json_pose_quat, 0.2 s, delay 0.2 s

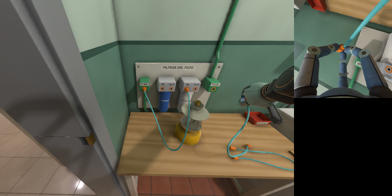R 495 -226 265, 69 -34 -64, 44 90 -1, 10, tips 0 -19 145, 5 8 146, -9 6 148. Base. Camera 111 213 523, 82 3 -57, 4 -100 0
{"arm": {"position": [0.495, -0.226, 0.265], "rotation": [0.414, 0.203, 0.882, -0.099], "gripper": 0.010, "thumb": [0.000, -0.019, 0.145], "index": [0.005, 0.008, 0.146], "middle": [-0.009, 0.006, 0.148]}, "base": [0.000, 0.000, 0.000]}

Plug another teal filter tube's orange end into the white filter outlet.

{"arm": {"position": [0.501, -0.174, 0.259], "rotation": [0.417, 0.074, 0.905, -0.036], "gripper": 0.000, "thumb": [0.000, -0.008, 0.140], "index": [0.002, -0.002, 0.142], "middle": [-0.006, -0.004, 0.144]}}
